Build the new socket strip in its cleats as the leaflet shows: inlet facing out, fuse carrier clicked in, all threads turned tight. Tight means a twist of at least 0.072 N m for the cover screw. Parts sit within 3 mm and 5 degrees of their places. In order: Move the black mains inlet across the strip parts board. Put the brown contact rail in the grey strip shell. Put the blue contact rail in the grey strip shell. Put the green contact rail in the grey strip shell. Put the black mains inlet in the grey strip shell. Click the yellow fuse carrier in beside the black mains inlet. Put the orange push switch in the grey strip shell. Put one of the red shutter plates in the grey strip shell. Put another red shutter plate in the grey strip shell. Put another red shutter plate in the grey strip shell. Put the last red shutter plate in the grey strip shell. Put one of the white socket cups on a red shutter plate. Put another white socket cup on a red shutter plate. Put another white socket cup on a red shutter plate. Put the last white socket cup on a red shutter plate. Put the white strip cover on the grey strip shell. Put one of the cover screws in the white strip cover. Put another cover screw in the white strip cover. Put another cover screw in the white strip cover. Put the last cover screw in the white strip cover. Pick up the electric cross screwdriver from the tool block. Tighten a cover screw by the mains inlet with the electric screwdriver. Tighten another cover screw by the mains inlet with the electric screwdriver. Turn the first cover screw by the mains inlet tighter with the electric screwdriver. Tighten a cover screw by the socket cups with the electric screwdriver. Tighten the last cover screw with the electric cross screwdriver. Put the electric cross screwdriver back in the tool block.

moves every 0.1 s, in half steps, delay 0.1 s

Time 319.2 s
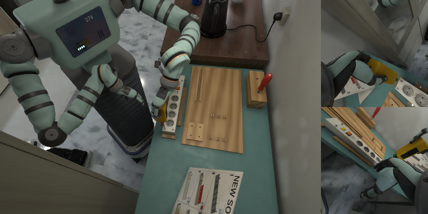C559 R452674363500600500592500462074t512496604i518583605m503583605e390636308 L487645332500600500555500584036t521487604i517435605m504440604e520619418

hold
Lt488474493i502519496
Lt486474493
hold
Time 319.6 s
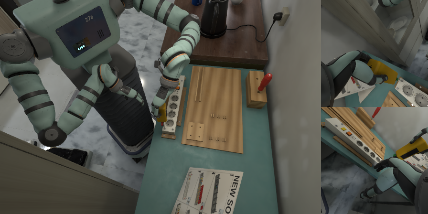C559 R452674363500600500592500462074t512496604i518583605m503583605e390636308 L487645333500600500554500584036t522486604i516435605m504440604e520619419

Lt485475493i502518496
hold
Lt485476493m501502499
hold
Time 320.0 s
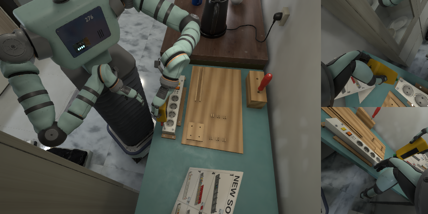C559 R452674363500600500592500462074t512496604i518583605m503583605e390636308 L487645333500600500554500584037t519486604i517435605m504439605e520619419

hold
hold
Lt495476494m500506499
hold
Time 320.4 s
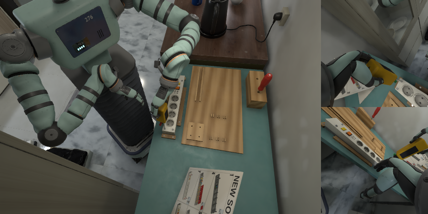C559 R452674363500600500592500462074t512496604i518583605m503583605e390636308 L486645333500600500555500584037t509486604i519435605m505436605e520619418

Lt501477495m500508499
hold
hold
L498504502t503477495i498516497
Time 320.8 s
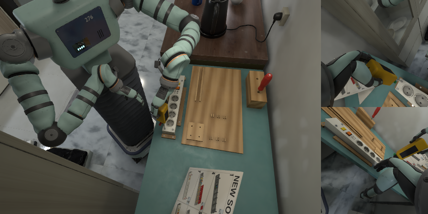C559 R452674363500600500592500462074t512496604i518583605m503583605e390636308 L486645332500600500555500584037t507486604i520436605m505437605e520619418

L496506500
L496508500t504477495i499515497m499506498
hold
Lt500475494i500517496
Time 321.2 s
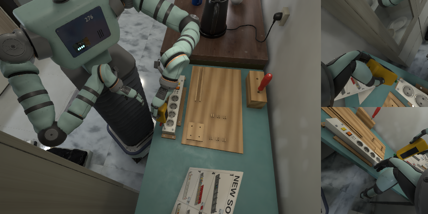C559 R452674363500600500592500462074t512496604i518583605m503583605e390636308 L486645332500600500555500584038t514487604i518435605m504438604e520619418

Lt496471492i500521495m500505499
Lt492468490i500523494m500505499
Li500524494
Lt487468490i501523494
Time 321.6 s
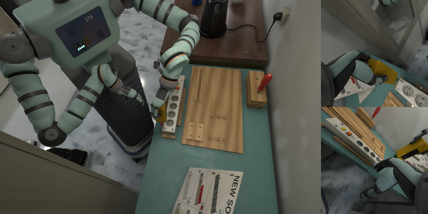C559 R452674363500600500592500462074t512496604i518583605m503583605e390636308 L486645332500600500554500584036t523486604i516434605m503440604e520619418

Lt486469491
Lt485471491i502522495m501503500
Lt483472492i502521496
Lt483473492i502520496m501502500
Lt483475493i502519496
L500508502500504500500t484476493i502519496
L500506502500490500500i502518496
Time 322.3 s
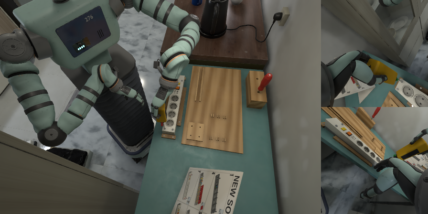C559 R452674363500600500592500462074t512496604i518583605m503583605e390636308 L486645332500600500553500585037t521486604i516434605m504440605e520619418

L500506502500476500500
L498504502500472500500i502519496m501503499
L500502502502470500500t487475493i502520496m501504499
L500500502502472498500
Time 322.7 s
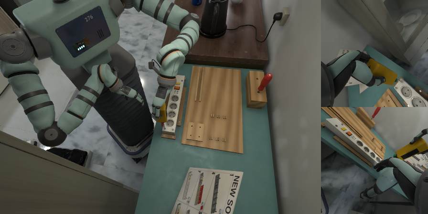C559 R452674363500600500592500462074t512496604i518583605m503583605e390636308 L486645332499600499535501594037t514486604i518434605m504438605e521619420

L500498502500476498500
L500498502500480500500
L500496504500486500500i499517496m500507498
L500496504500494500500
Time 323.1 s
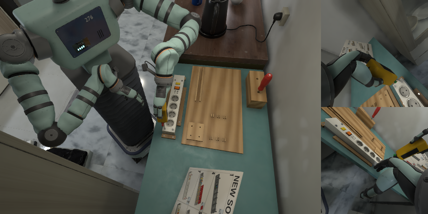C559 R452674362500600500592500462074t512496604i518583605m503583605e390636308 L486645332499600500517500599037t508486604i520436605m505437605e521618420

Lt498477494
hold
Lt500477495i498516497m500507499
L498496502500504498500
L498496502500518498500t502477495e496508498
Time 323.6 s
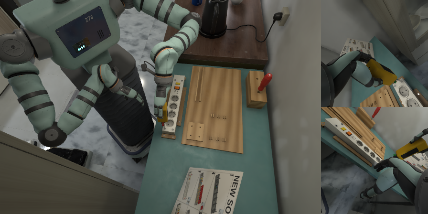C559 R452674363500600500592500462074t512496604i518583605m503583605e390636308 L487645332499600500515501599037t507486604i520436605m505437605e521618420

L498496502500530500500
L498496502502528500500
L498496504502520500500
L496494504500508500500
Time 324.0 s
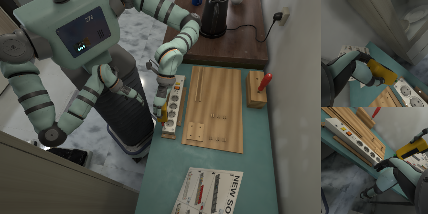C559 R452674363500600500592500462074t512496604i518583605m503583605e390636308 L487645332500600500531500595038t513487605i518435606m505438605e521619420

L496494502500496500500t497477494m500505498
L498494502500490500500
L498492502500488498500
L498492502500486498500
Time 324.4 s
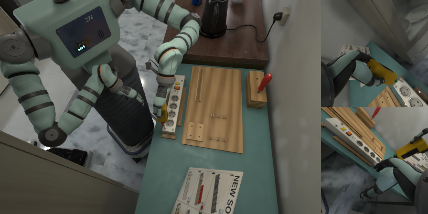C559 R452674363500600500592500462074t512496604i518583605m503583605e390636309 L487645333499600500527500596038t512486605i519435606m505437605e521619420

L498492502500486500500
L496492502500496500500
L496492502500506500500t502477495
L498490502500510500500
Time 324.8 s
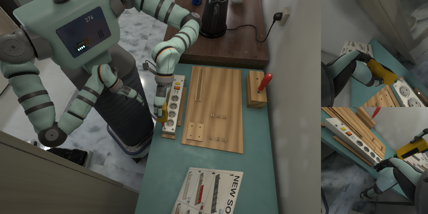C559 R452674363500600500592500462074t512496604i518583605m503583605e390636308 L487644332500600500521501598037t510486604i519435606m505437605e521619420

L498490502500512498500
L498490502
L498490502t501478495
hold
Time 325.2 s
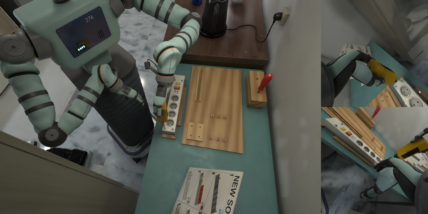C559 R452674363500600500592500462074t512496604i518583605m503583605e390636308 L487644333500600500526500597038t512486605i519435606m505437605e521618420

hold
hold
hold
hold
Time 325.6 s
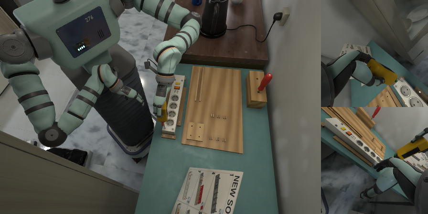C559 R452674363500600500592500462074t512496604i518583605m503583605e390636308 L487644333500600500526500597038t512486605i519435606m505437605e522618420

L496492502500506500500
L496490502500510500500t502477495
hold
L498490502500496500500
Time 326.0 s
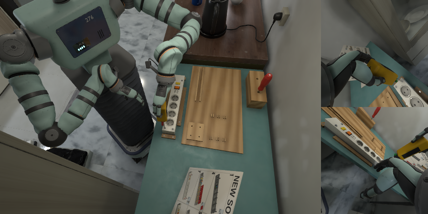C559 R452674363500600500592500462074t512496604i518583605m503583605e390636308 L487643333500600500530500595038t514487605i519435606m505438605e522618420

L498490502500488500500
L496490502500484500500
L496492502500484500500
L498494502500486500500
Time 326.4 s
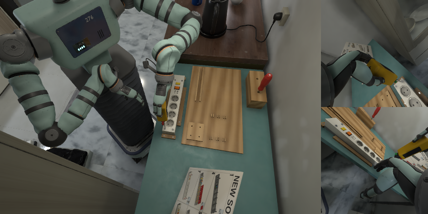C559 R452674363500600500592500462074t512496604i518583605m503583605e390636309 L487642333500600499520501598037t512486605i519435606m505437605e522617420

L498496502500496500500t503478495i498516496m499505499
L500496500500504500500
L498494500500508500500
L498492502500510500500
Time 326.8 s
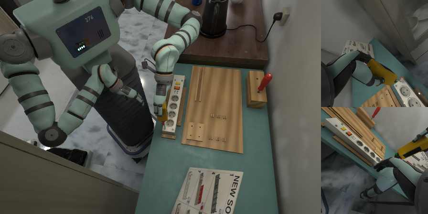C559 R452674363500600500592500462074t512496604i518583605m503583605e390636308 L487642332500600500519501598037t512486605i518435605m504437605e522617420

L498492504500508500500
L498492502
hold
hold
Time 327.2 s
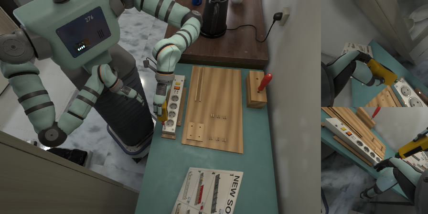C559 R452674363500600500592500462074t512496604i518583605m503583605e390636308 L487642332500600500523501597037t512486605i518435605m504437605e522616420

hold
L506480498500512500500
L518470495500524500500t504477495m500506499
L533478492500538498500
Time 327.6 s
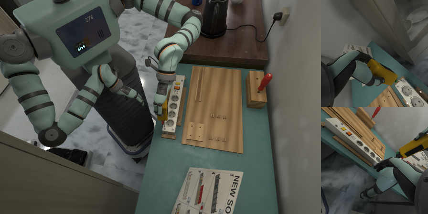C559 R452674363500600500592500462074t512496604i518583605m503583605e390636308 L488640332499600500529500596037t512486605i518435605m504437605e522616420

L539492492500544498500
L526500494500532500500
L512504497500518500500
L504504500
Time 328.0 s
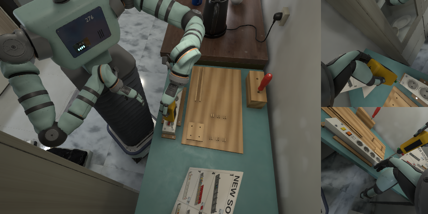C559 R452674363500600500592500462074t512496604i518583605m503583605e390636308 L495639330500600500553500585037t514486605i518435605m504438605e522614418

L498502502
Lt502478495m500505499
hold
hold
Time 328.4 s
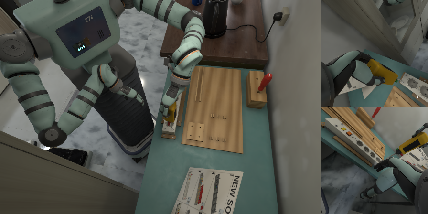C559 R452674363500600500592500462074t512496604i518583605m503583605e390636309 L495640330500600500554500584037t514486605i518435605m504438605e522615418

L502498500
L504500498
L502498498
L500496500
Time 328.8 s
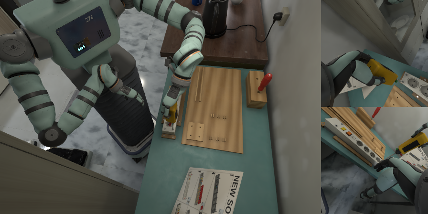C559 R452674363500600500592500462074t512496604i518583605m503583605e390636308 L496641330500600500554500584037t514486605i518435605m504438605e522615418

hold
hold
L498502502
L498506502500502500500
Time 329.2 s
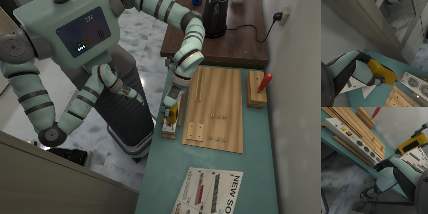C559 R452674363500600500592500462074t512496604i518583605m503583605e390636308 L496641330500600500554500584037t514486605i518435605m504438605e522615418

L496506502
L496506500
L498506500
L498506502
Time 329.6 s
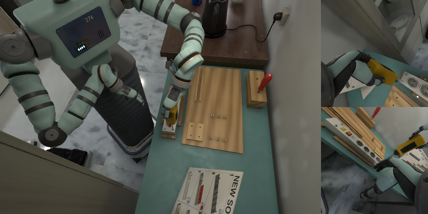C559 R452674363500600500592500462074t512496604i518583605m503583605e390636308 L496644329500600500555500584037t514486605i518435605m504438605e521617418

hold
hold
L500506502t502477494i499517496m500505498
hold
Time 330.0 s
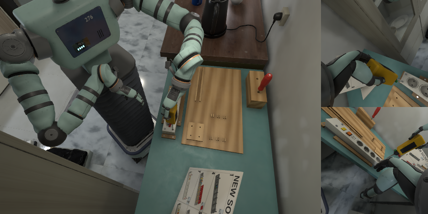C559 R452674363500600500592500462074t512496604i518583605m503583605e390636308 L496644330500600500555500584037t514486605i518435605m504438605e521617418

hold
Lt503473493i499519495m500506498
L500506504t503472492i499520495m500507498
hold
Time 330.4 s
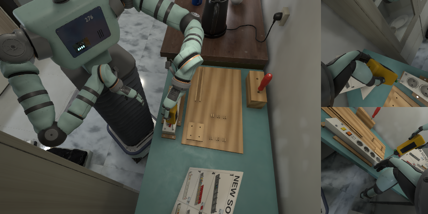C559 R452674363500600500592500462074t512496604i518583605m503583605e390636308 L496644330500600500555500584037t514486604i518436605m504438604e521617418

L498506504i500520495
hold
hold
L500506504t502473493i499519495
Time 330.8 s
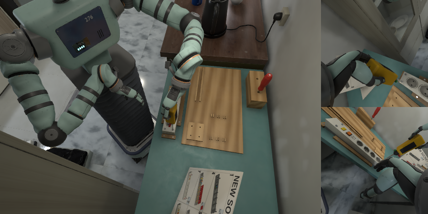C559 R452674363500600500592500462074t512496604i518583605m503583605e390636308 L496644330500600500555500584037t514486604i518436605m504438604e521617418

Lt502474494i499518496m500506499
hold
L500508502t502476494i499517496m500505499
hold
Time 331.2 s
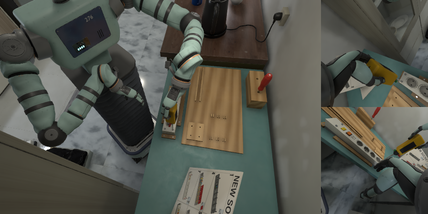C559 R452674363500600500592500462074t512496604i518583605m503583605e390636308 L496644330500600500555500584037t513486604i518436605m504438605e521617418

Lt502477495
Lt502476494
hold
hold
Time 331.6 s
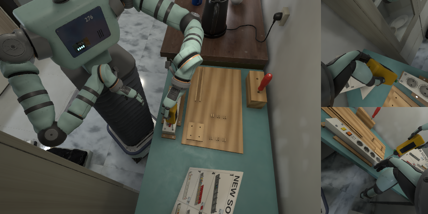C559 R452674363500600500592500462074t512496604i518583605m503583605e390636308 L496644330500600500555500584037t513486604i518435605m504438605e521617418

L498508502t502475494i500518496m500506499
hold
hold
hold
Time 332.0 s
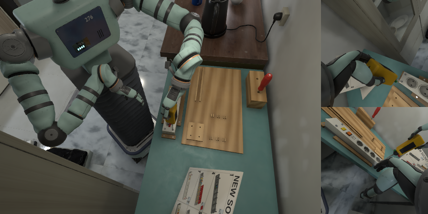C559 R452674363500600500592500462074t512496604i518583605m503583605e390636308 L496644330500600500555500584037t513486604i518435605m504438605e521617418

hold
hold
hold
hold
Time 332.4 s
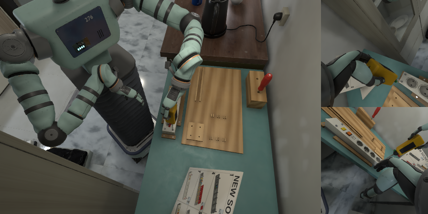C559 R452674363500600500592500462074t512496604i518583605m503583605e390636308 L496645330500600500555500584037t513486604i518435605m504438605e521617418

hold
hold
hold
hold
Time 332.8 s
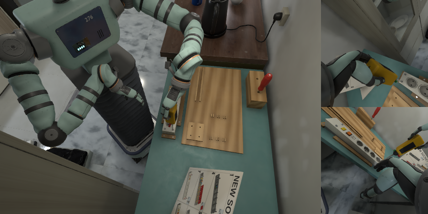C559 R452674363500600500592500462074t512496604i518583605m503583605e390636308 L496645330500600500555500584037t513486604i518435605m504438605e521617418

hold
hold
hold
hold
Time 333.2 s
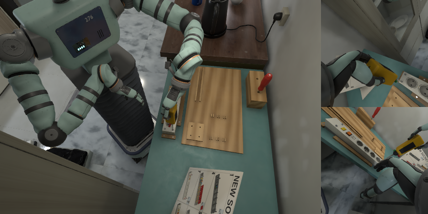C559 R452674363500600500592500462074t512496604i518583605m503583605e390636308 L496645330500600500555500584037t513486604i518435605m504438605e521618418

hold
hold
hold
hold
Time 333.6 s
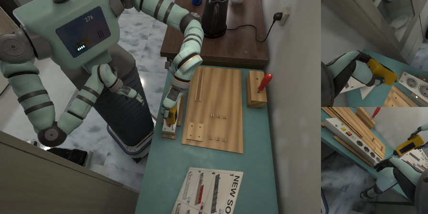C559 R452674363500600500592500462074t512496604i518583605m503583605e390636308 L496645330500600500555500584037t513486604i518435605m504438605e521618418

hold
hold
hold
hold
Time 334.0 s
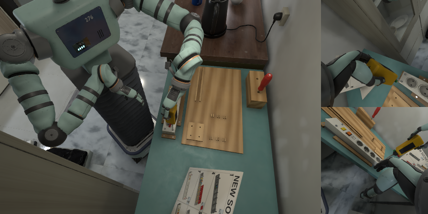C559 R452674363500600500592500462074t512496604i518583605m503583605e390636308 L496645330500600500555500584037t514486604i518435605m504438605e521618418

hold
L498506502
L496508500
hold
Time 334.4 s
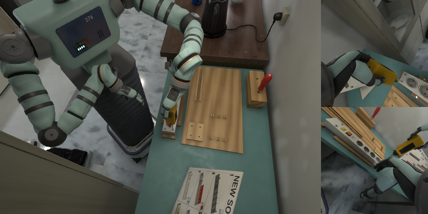C559 R452674363500600500592500462074t512496604i518583605m503583605e390636308 L496645330500600500555500584037t515486604i518435605m504438605e521618418

L498508500
Lt496475494m500503499
Lt491474494
Lt487474494
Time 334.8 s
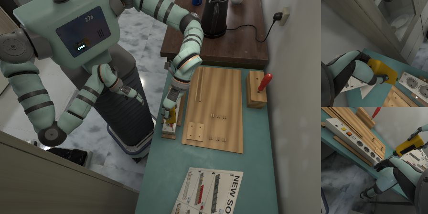C559 R452674363500600500592500462074t512496604i518583605m503583605e390636308 L496645330500600500554500584036t525487604i516435605m504441604e521618418

Lt484473493m501501500
hold
Lt482473493i503519496
Lt480473493
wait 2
L498506502502490500500
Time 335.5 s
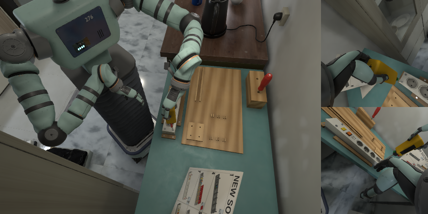C559 R452674363500600500592500462074t512496604i518583605m503583605e390636308 L496645330500600500553501585036t524487604i515435605m504441604e521618418

L500506502500474500500e501510512
L500504502500470500500
L500500502500472498500
L500498500500476498500t486474492i501518496
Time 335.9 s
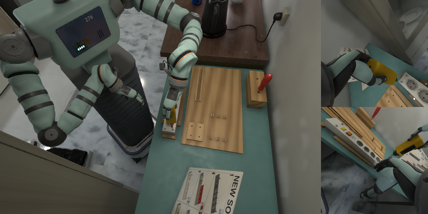C559 R452674363500600500592500462074t512496604i518583605m503583605e390636308 L496645330499600500537501593037t518487605i517435605m504439605e521618420

L500498500500480500500
L500496500500484500500
L498494502500488500500
hold
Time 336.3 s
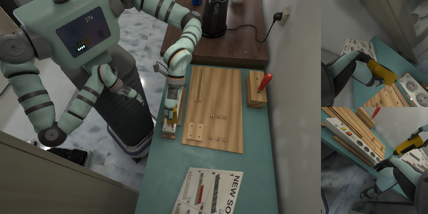C559 R452674363500600500592500462074t512496604i518583605m503583605e390636308 L496645330500600500519500598038t510486604i518435605m504437605e522617421

Lt494476493m500507498
hold
Lt496476494
hold
L498494502502506500500
L498494502502508498500
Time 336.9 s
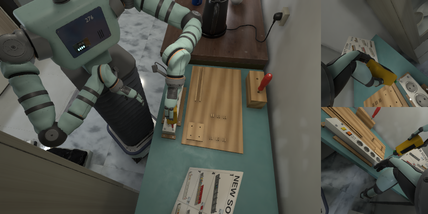C559 R452674363500600500592500462074t512496604i518583605m503583605e390636308 L496645330500600500516500599038t509486604i518435605m504437605e522617421

L498494502500510498500t497476494
L498494502500512500500
L498492502500506500500
L498492502500498500500t496475493
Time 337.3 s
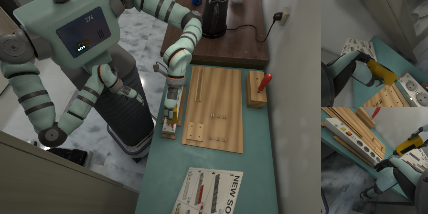C559 R452674363500600500592500462074t512496604i518583605m503583605e390636308 L496645330500600500521500598038t511487605i518435605m504437605e522617421

L498492502500492500500
L498490502500488500500
L498490502500486500500t498475493
L498490502500486498500
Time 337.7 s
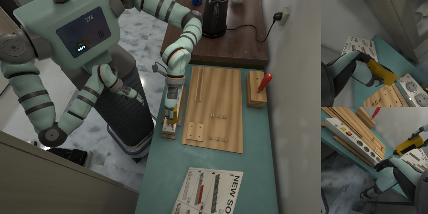C559 R452674363500600500592500462074t512496604i518583605m503583605e390636308 L496644330500600500514500599037t510486604i519435605m504437605e522617421

L498492502500496498500t501476494
L496492502500506500500
L498492502500510500500
L498492502500512500500t503477495i499516497
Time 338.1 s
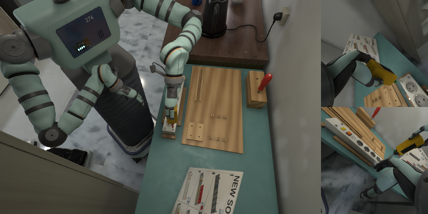C559 R452674363500600500592500462074t512496604i518583605m503583605e390636308 L496644330500600500510500599037t509486604i519436605m505437605e523616421

L498492502
L498490502
hold
hold
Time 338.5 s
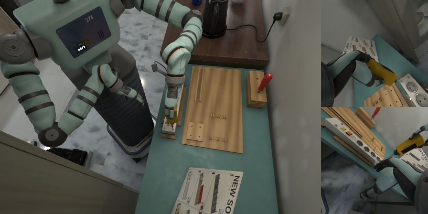C559 R452674363500600500592500462074t512496604i518583605m503583605e390636308 L496644330500600500515500599038t511486604i519435605m505437605e523616421

Lt502478495m499506499
hold
Lm500506498
L496496502t502478495i499515497
L496500502
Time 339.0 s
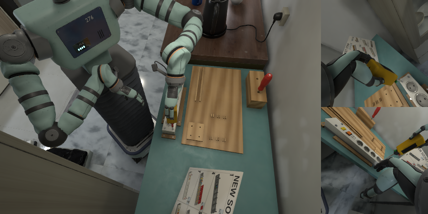C559 R452674363500600500592500462074t512496604i518583605m503583605e390636308 L496643330500600500515500599038t511487605i519435605m504437605e523616421

L498500502
L498500502
L498498502500498500500t503478495i499516496
hold
